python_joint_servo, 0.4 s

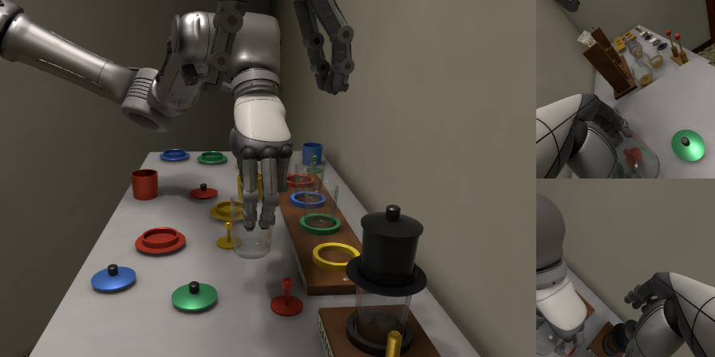R joints 82 55 -54 89 -106 76 -148, 685 -121 296, 0 0 -100, 94 34 0, 104, tips 9 -10 133, 25 112 135, 7 113 135, -11 113 131. L joints 57 23 -40 95 66 -79 -7, 659 -39 120, -1 0 -100, -30 96 0, 49, tips 13 -17 134, 26 -82 135, 7 -82 135, -11 -47 60. Torso joints 678. Camera 704 -569 344, -4 95 -32, 100 5 2
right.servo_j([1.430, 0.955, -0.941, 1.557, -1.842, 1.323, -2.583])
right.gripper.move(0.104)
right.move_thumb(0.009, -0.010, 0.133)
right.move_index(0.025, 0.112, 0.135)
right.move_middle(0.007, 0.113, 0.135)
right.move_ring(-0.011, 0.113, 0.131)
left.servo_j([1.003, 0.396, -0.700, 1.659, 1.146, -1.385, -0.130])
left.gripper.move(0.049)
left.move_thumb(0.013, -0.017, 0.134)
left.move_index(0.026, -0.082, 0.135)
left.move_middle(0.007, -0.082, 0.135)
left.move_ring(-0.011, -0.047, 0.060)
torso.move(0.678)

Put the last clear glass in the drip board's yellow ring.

left.servo_j([1.077, 0.391, -0.670, 1.376, 1.140, -1.308, -0.215])
left.gripper.move(0.033)
left.move_thumb(0.012, -0.031, 0.132)
left.move_index(0.025, -0.074, 0.134)
left.move_middle(0.007, -0.076, 0.133)
